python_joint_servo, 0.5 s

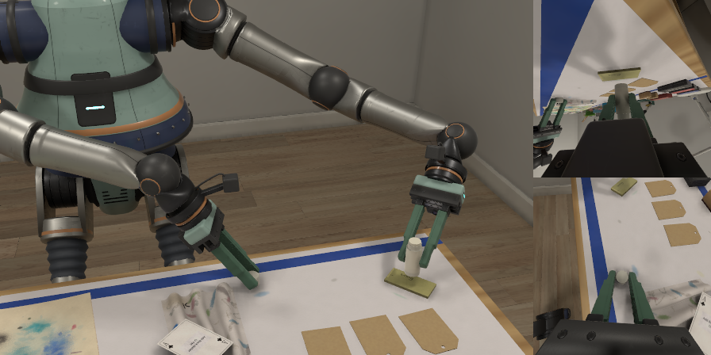R joints 76 -13 -95 51 -94 43 -11, 499 231 18, 19 57 -80, 96 -28 2, 24. L joints 42 54 -18 40 106 -75 95, 559 491 54, 60 -57 -56, 71 70 4, 24. Torso joints 261. Camera 1227 93 623, -85 19 -49, 23 97 -1
right.servo_j([1.319, -0.232, -1.664, 0.883, -1.641, 0.752, -0.198])
right.gripper.move(0.024)
left.servo_j([0.741, 0.936, -0.316, 0.695, 1.850, -1.315, 1.652])
left.gripper.move(0.024)
torso.move(0.261)

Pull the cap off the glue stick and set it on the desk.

right.servo_j([1.319, -0.231, -1.664, 0.884, -1.641, 0.753, -0.197])
right.gripper.move(0.000)
left.servo_j([0.728, 0.927, -0.306, 0.664, 1.854, -1.289, 1.660])
left.gripper.move(0.000)
